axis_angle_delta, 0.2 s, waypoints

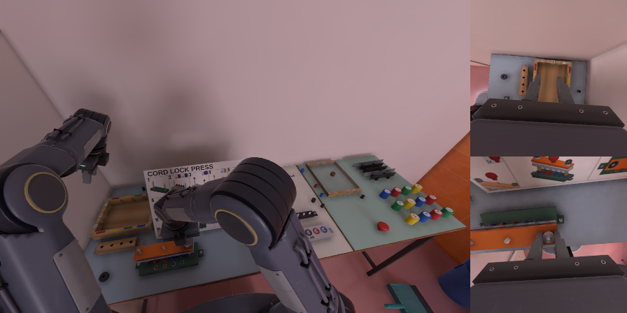R 349 107 116, 0 0 -100, 0 -100 0, 21. L 550 411 305, 0 47 -88, 100 0 0, 30. Base. Camera 57 -13 735, 76 -14 -64, -18 -98 0

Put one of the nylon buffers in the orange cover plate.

right position: 0.0 -0.1 0.0; rotation: -0.91 0.41 0.02 0.2; gripper: 3.2
left position: 0.0 0.0 0.0; rotation: 0.98 0.17 0.02 0.1
